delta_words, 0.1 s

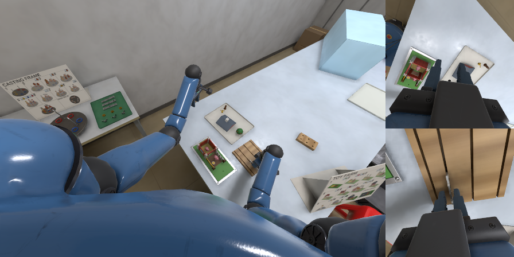R 412 839 245, 0 100 0, 84 0 54, 18. L 13 599 567, 5 99 11, 53 -12 84, 36. Base. Camera 893, 0 85 53, 100 0 0

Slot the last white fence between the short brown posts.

R right 1 down 13 tipaway 0 open 1 L right 0 B500500500
